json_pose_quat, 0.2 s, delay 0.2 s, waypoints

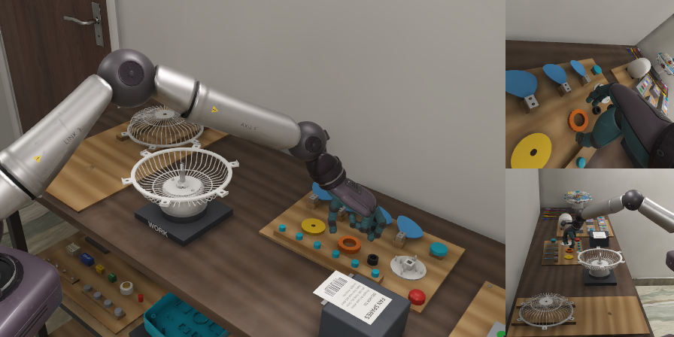R 483 -565 54, 0 0 -100, 12 -99 0, 62, tips 15 8 124, 24 85 126, 6 86 126, -10 40 66, -21 39 60. Base. Camera -455 -595 751, 83 22 -52, 28 -96 3
{"arm": {"position": [0.483, -0.565, 0.054], "rotation": [0.002, -0.998, -0.058, 0.002], "gripper": 0.062, "thumb": [0.015, 0.008, 0.124], "index": [0.024, 0.085, 0.126], "middle": [0.006, 0.086, 0.126], "ring": [-0.010, 0.040, 0.066], "little": [-0.021, 0.039, 0.060]}, "base": [0.000, 0.000, 0.000]}

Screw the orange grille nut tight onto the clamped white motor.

{"arm": {"position": [0.483, -0.565, 0.044], "middle": [0.006, 0.085, 0.126], "little": [-0.021, 0.040, 0.059]}}
